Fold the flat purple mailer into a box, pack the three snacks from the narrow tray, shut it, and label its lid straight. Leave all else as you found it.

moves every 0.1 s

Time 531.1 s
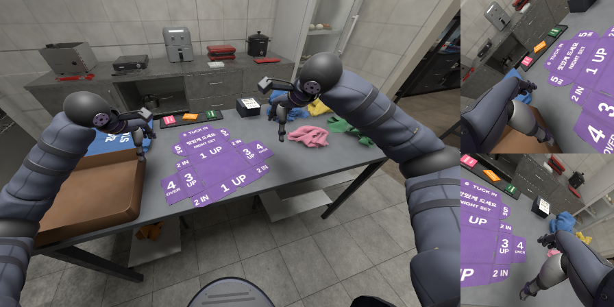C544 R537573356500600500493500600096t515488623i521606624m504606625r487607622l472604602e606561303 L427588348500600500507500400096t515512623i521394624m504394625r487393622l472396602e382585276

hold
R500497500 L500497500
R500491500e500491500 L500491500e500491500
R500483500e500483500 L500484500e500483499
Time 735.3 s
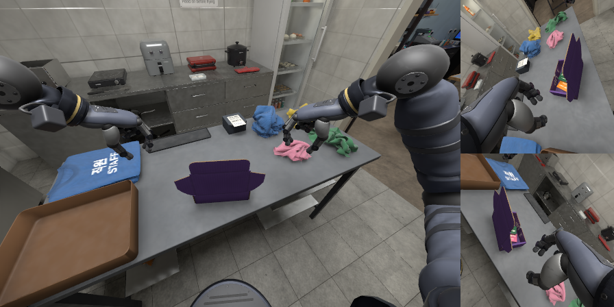C544 R546567328500600500424500565041t515519624i523575625m506575625r490541566l479539559e618573290 L439568323500600500435500424029t515476625i524431625m506431626r490459566l478461560e365546260

R501502504
L500503506
hold
hold
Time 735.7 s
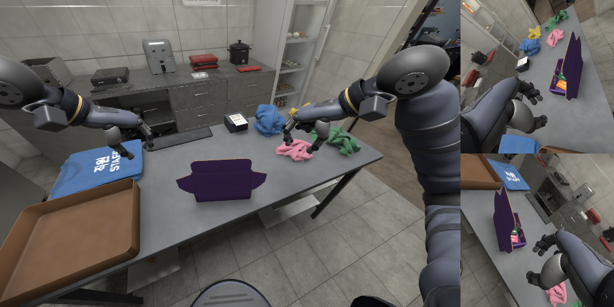C544 R546568328500600500424500565041t515519624i523575625m506575625r490541566l479539559e617573288 L439568322500600500434500424029t515476625i524431625m506431626r490459566l478461560e365546255

hold
R500498496
hold
hold
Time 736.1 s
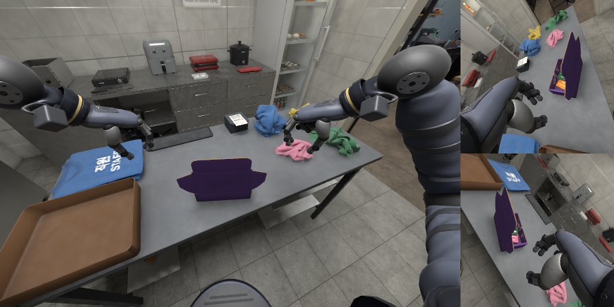C544 R546567328500600500424500565041t515519624i523575625m506575625r490541566l479539559e618573289 L439568323500600500434500424029t515476625i524431625m506431626r490459566l478461560e365546256

L501500501
hold
R496502499500502500500t500504500i500496500m500495500 L503501499500498500500
R484509501500509500500 L512507501500492500500
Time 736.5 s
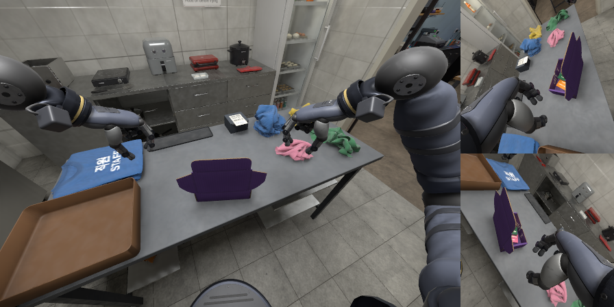C544 R545568328500600500426500568037t515521624i523573625m506573625r490541566l479539559e617573289 L440569323500600500437500422029t515476625i524431625m506431626r490459566l478461560e365546257

R473516503499516500500i500496500 L522512502500487500500
R469519504499518500500t500503500i500496500m500498500 L525514503499485500500
R469520504500518500500t500503500i500499500m500498500e482499518 L525514503499485500500
R470523503500518500500t500499500m500499500e484498516 L525514501500485500500
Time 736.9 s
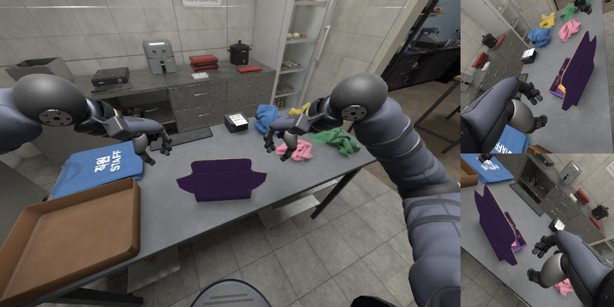C544 R531577330500600498447501585030t515524624i523570625m506569625r490541566l479539559e610575296 L451575324500600499456499410029t515476625i524431625m506431626r490459566l478461560e369545265

R475528502500515500500t500502500i500499500m500499500 L525516501500486500500
R485534501500508500500t501508498i500495499m500496498r500500498l500501498 L523521501500487500500
R495533501500503500500t500500501i501500500m500499500r500499500l501500500 L518527501500489500500
R500519501t500505500i500498500m500497500r500500499l500500499 L510530501500494500500
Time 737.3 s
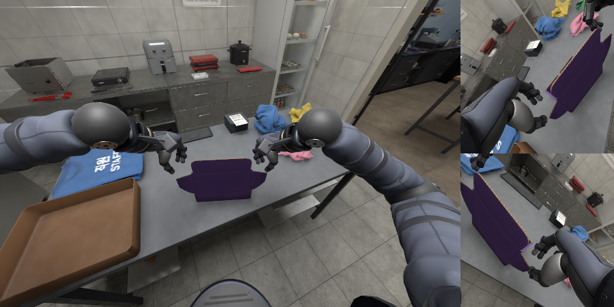C544 R526591330500600498457502590025t515527624i524568625m506567624r490540565l479539559e606580298 L460585324500600499472499404029t515476625i524431625m506431626r490459566l478461560e375546276

Rt499496501i500502500m500502501r500500501l500500501 L503527500
R499500499i500501500 L499515499e499504499
hold
L500500500
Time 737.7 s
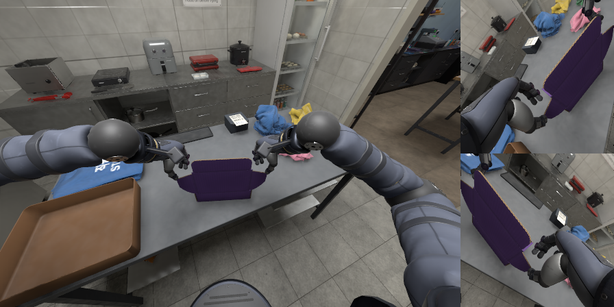C544 R526591330500600498457502590029t515525624i524569625m506568625r490540566l478539559e607581297 L460591325500600499473499404029t515476625i524431625m506431626r490459566l478461560e376548277

hold
hold
R500499500
R500499501
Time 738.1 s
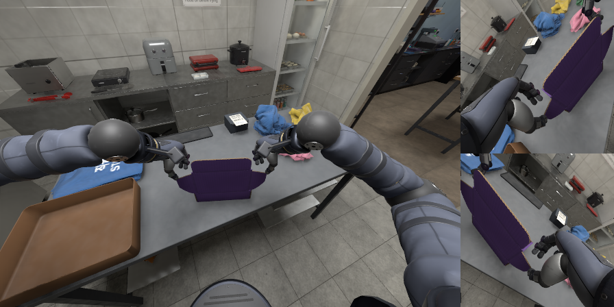C544 R526591330500600498457502590029t515525624i524569625m506568625r490540566l478539559e607580297 L460591325500600499473499404029t515476625i524431625m506431626r490459566l478461560e376548277

hold
hold
R500512500 L500511500
R499524500 L499523500
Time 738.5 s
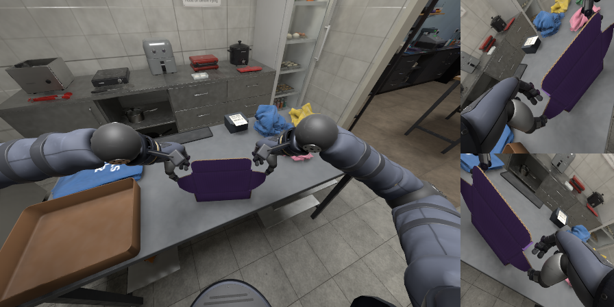C544 R526595331500600498457502590029t515525624i524569625m506568625r490540566l478539559e607581296 L460594325500600499473499404029t515476625i524431625m506431626r490459566l478461560e376549277

R499528500 L499528500
R499525500 L499526500
R500515499 L500515499
hold
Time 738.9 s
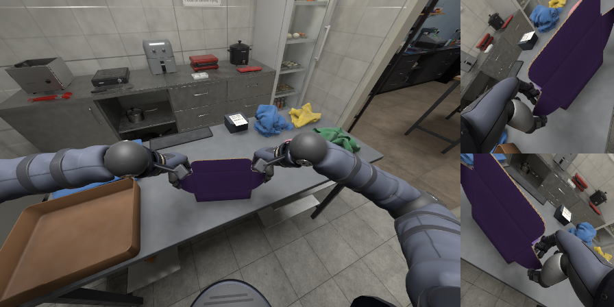C544 R525603330500600498457502590029t515525624i524569625m506568625r490540566l478539559e608586292 L460603324500600498473499404029t515476625i524431625m506431626r490459566l478461560e375554277

L500500500
hold
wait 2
R500500500t500505500i500496500m500496500 Lt500494500i500505500m500505500
hold
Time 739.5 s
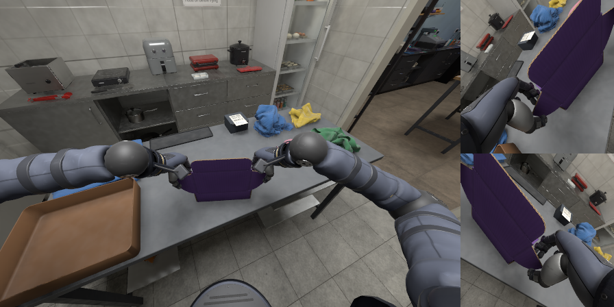C544 R525603331500600498457502590028t515525624i524569625m506568625r490540566l478539559e609586292 L460603325500600499473499404028t515475625i524432625m506432626r490459566l478461560e375555277

Rt500505500m500496500 Lt500494500i500505500m500506500
Rt500504500i500496500m500496500 Lt500495500i500505500m500506500
Rt500504500m500496500 Lt500495500i500505500m500506500
Ri500496500m500496500 Lt500495500i500505500m500506500
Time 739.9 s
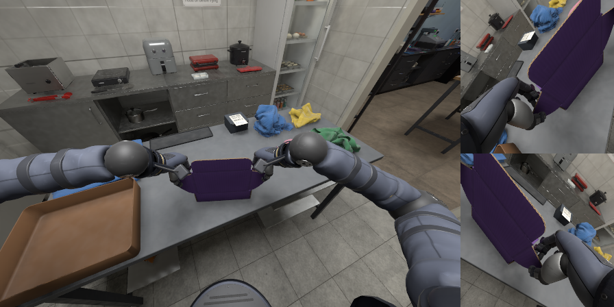C544 R525603331500600498457502590017t515531624i524563625m506562625r490540566l478539559e609586292 L460603325500600499473499404013t515468625i524439626m506440626r490459566l478461560e375555277

Rt500504500i500496500m500495500 Lt500495500i500505500m500506500
Rt500504500i500496500m500495500 Lt500495500i500501500m500506500
Rt500504500i500496500m500495500 Lt500495500m500506500
Rt500504500i500496500m500495500 Lt500498499i500502499m500501499
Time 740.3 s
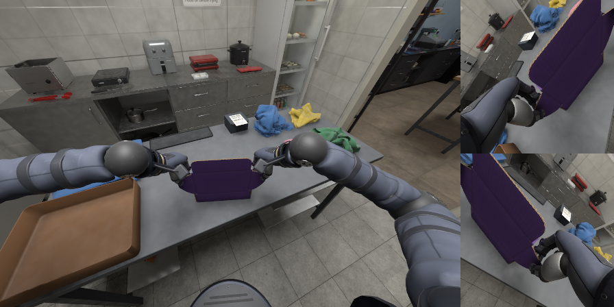C544 R525603331500600498457502590007t515536624i524559625m506557625r490540566l478539559e609586292 L460603325500600499473499404004t515463625i524441626m506447626r490459566l478461560e375555277

Rt500504500i500501500m500495500 Lt501492497i499507498m500503498r500500498l501500499
Rt500504500i500501500m500495500 Lt502485494i498511497m500506496r500500497l501500497
Rt500504499i499497499m500499499 Lt502480491i497513495m499508495
Rt501511496i499493498m499497497r500500498l501500498 Lt502481492r500500497
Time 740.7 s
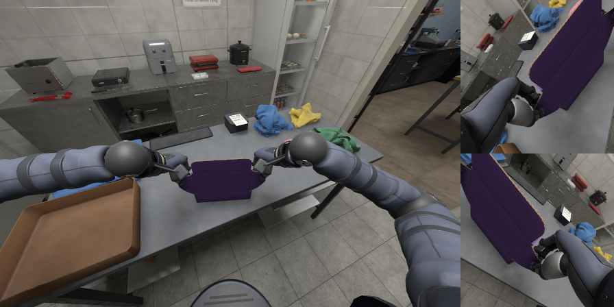C544 R525603331500600498457502590002t515538625i524559625m506552625r490540566l478539559e609586292 L460603325500600499473499404000t516460624i524443625m506449624r490459564l479461557e375555277

Rt502518492i498489497m499493495r500500497 Lm499507496r500500497l500500498
Rt502519491m499492495l501500497 Li498511496l501500498
Rt502518492i498489496m500491496r500500497 Lr500500497l501499498
Rr500500497l501500498 Ll500499498
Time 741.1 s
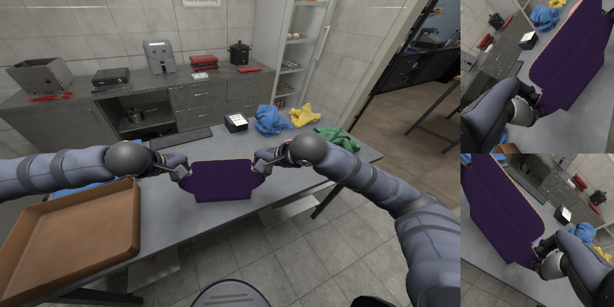C544 R525603331500600498457502590000t516541623i524557625m506552624r490540563l479539557e609586292 L460603325500600499473499404000t515460624i523444625m506449624r491460561l479460555e375555277

Rm499492496l500500498 Lr499500497l500500498
Rr500500497l500500498 Lt501481493l500500498
R500500502500496500500 L500500502499503500500r500499497l500499498
R499499505499489500500r500500497l500501498 L500499506499509500500
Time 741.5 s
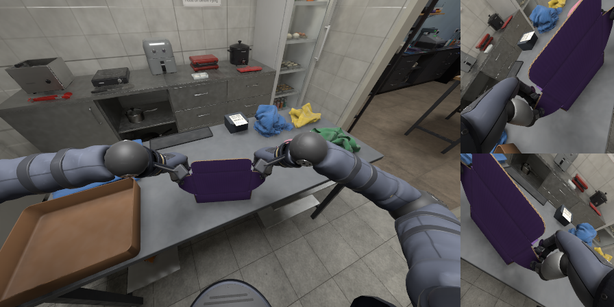C544 R525603331500600498455502589000t516540623i524556625m505551624r491540560l479539554e609586292 L460603325500600498471498404000t515460624i523444625m506449624r490460558l479460553e375555277

R498499508498484500500 L500499508499514499500
R497499508498482501500 L501500509499517499500r499499499l500499499
R496500508498482501500t501518493m501494497r499501498l500501498 L502500508498518499500
R495500507499482501500 L504500508498518499500
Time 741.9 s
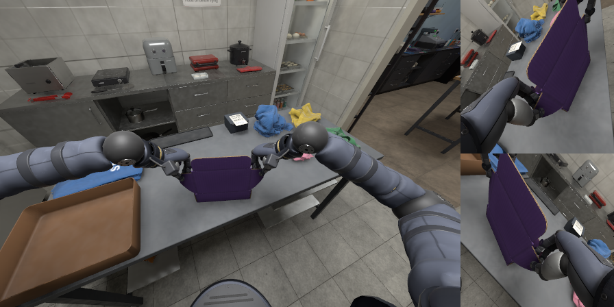C544 R525603334501600495434504575000t515540624i524556625m505550624r490540557l479540552e610585292 L460603329500600496449496414000t515460624i523444625m506450624r490458556l478458551e374555275

R494499506499482501500 L505500508499519499500e502496504
R493499506498482501500t501519492r500502499l500501499 L506500507499519499500
R492499505498481502500 L507499507498519498500
R491499504498481502500 L508500506498519498500
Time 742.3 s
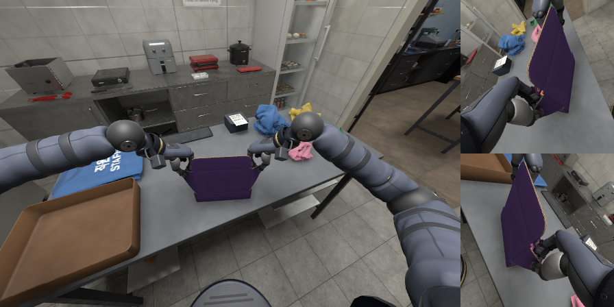C544 R522603337501600493416504554000t515539624i523554624m507551624r490542556l478542551e608584294 L462603332500600493427496432000t514461624i523446625m506449624r490458556l478458551e375554277

R491499504498482502500i498493497 L508500505498518498500t503480491i499508497r500499499
R490500503498482501500 L509500504498518498500
R490500502498482501500 L510500503498519498500
R490499501498482502500t503520491i499496498 L510500502498519498500i499505498m500508496r500499500
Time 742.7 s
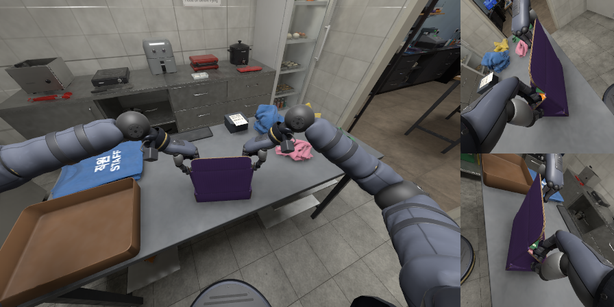C544 R519603339501600491404504529000t514539624i522552624m507552624r490543556l478542551e602585298 L465603334501600491411496455000t514461624i523448624m506449624r490457556l478458551e379556282

R491500500498482502500 L510500502498518498500
R491500499498482502500i500497499m498491495 L510500501498518498500
R490499498498483502500 L510500499498519498500
R490499497498483502500 L510500498498519498500i500503499m498510495
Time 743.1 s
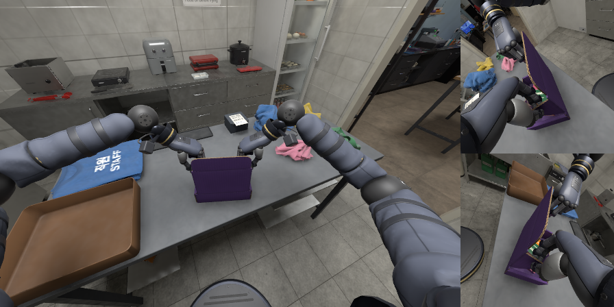C544 R515603339501599488400501502000t513539624i523551623m506553624r490543556l478542551e596585303 L468603335501599488402499482000t514461624i523449624m507448624r490457556l478458551e384559288

R491500496498482502500 L510500497498518498500
R491500496498482502500 L510500496498518497500e515504513
R491500495498483502500i500499500 L510500496498517497500t505479492i500501500e514501512
R492500494498486502500 L509500495498515498500e514504511
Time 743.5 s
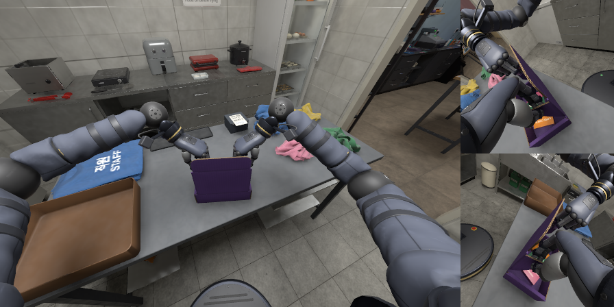C544 R512603337501599486403497475000t513538624i523551623m506553625r490543556l478542551e590585306 L472603334502599486400503509000t513462624i523450624m506447625r490457556l478458551e390561293

R494500495499491501500 L507500495499510499500e510503508
R496499497499496500500t506521492i499496498e496498503 L505500497499505500500i499504498
R497499498e499498501
R498499499500500500500e500499500 Lt507477491
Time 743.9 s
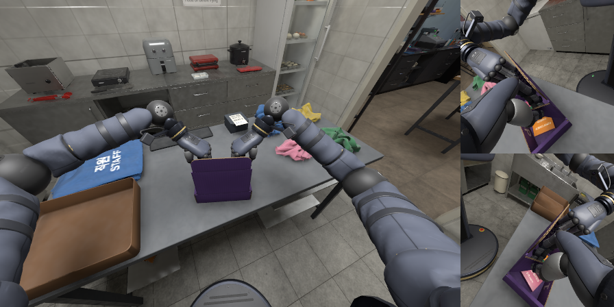C544 R511603336501599484406496467000t512538624i522549623m506553625r490543556l478542551e587585308 L474603333501599485402504519000t512463624i523452623m506447625r490457556l478458551e393561295

R498500499 L501501499500499500500
hold
hold
hold
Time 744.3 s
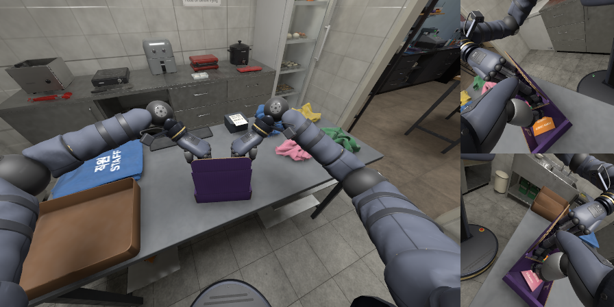C544 R511603336501599485406496467000t512538624i522549622m506553625r490543556l478542551e588585308 L474603333502599485402504518000t513463624i523452623m506447625r490457556l478458551e393561295

R501500500500506499500t504511497i500499500m500495498 L499501500500494501500t504488496i499501499m500505497
R504500502501512498500t500501500i500501500m500499500 L497501501500488502500t499500500i500500501m500501500
R506500502502514498500t500499500i500502500m500501500 L496501500501486503500t500502500i500499500m500498500
R507500502501514498500t500498500i500503500m500503500 L495501500501486503500t500503500i501497500m500497500
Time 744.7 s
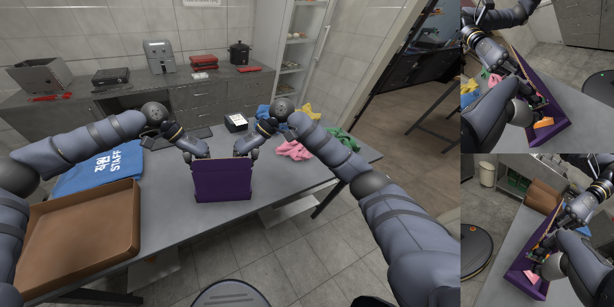C544 R513603337501599486402498482002t512535624i522550623m506554625r490543556l478542551e591585306 L472603334501599486400501502002t512465625i523451623m506447625r490457556l478458551e390560292

R508499502501515498500t500497499i500504500m500505499 L493500501501484502500t501503500i501496500m500496500
R507497502502517497500t501493499i501509501m500510500r500499502l500499501 L492496501501483502500t501506499i501490501m500491500r500501502l500501501
R506488502502516498500t502488499i501514502m500512500r500497503l501498505 L493487500501485502500t502510499i501487501m500488500r500503503l500500503
R506478501501513498500t503488500i501513502m500510501r500498506l500498504 L494476500501487502500t503509499i500488501r500501505l500501503
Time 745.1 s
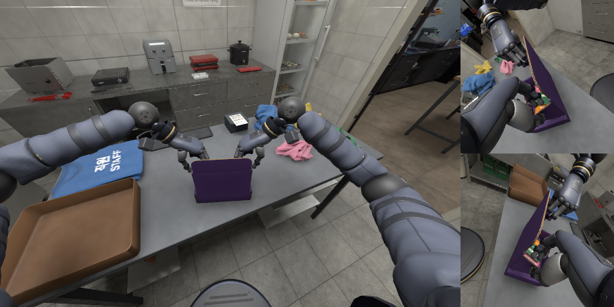C544 R516599338500599488400501506022t513526624i523562624m506565625r490541558l478540553e597584303 L469599334501599488402498479021t513474624i524440624m506436625r490459558l478459553e384558288

R506470500501510498500t503492500i501509502r500499504l501498504 L495468501501489501500t503506500i500491502r500501503l501502506
R504466500501510499500t501499501r500500503l500499504e502491503 L495467505500493500500t501500500r500499505e497482497
R498465498501512498500t500503500i500502500r500500502l501500504e500481507 L492482517495500496500t500497501i500498501r500501505l500500503
R492468495501515496500i500501500r500500502e498474510 L489501529490507491500r500501505l500500502
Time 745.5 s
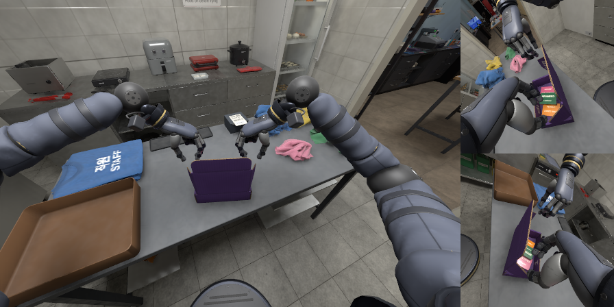C544 R516584338502599490403504524030t515523624i524568625m506568625r490540562l479539558e598577305 L466589339505599484404501473027t515475624i524433626m506433625r490459564l478460558e383552288

R489474494502517495500t500502500r500500502 L488514535489511490500
R488478493502517495500r500500502l500500501 L490521534489511490500t500499500
R489479493501517495500r500500502 L495532526490508492500
R489479492501517495500r500500502 L499544517491505494500l501501501
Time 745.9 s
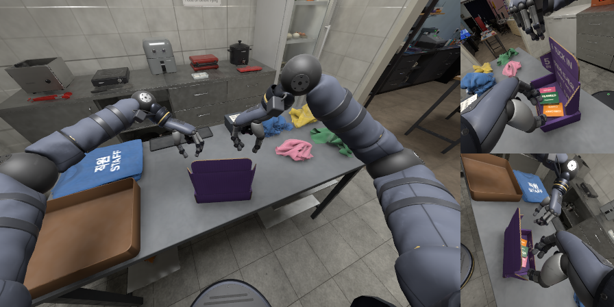C544 R511575334507599491413511548029t515524624i524569625m506568625r490540565l478539559e595568309 L463600351516593467402512486026t515474625i524433626m506433625r490460566l478460559e395562296

R488480492501517496500 L502550508493503497500
R487483493501518496500 L504551503495501499500e517523505
R488490494500518497500 L503545499497500500500e510517501
R488496495499518498500e490482506 L502538497
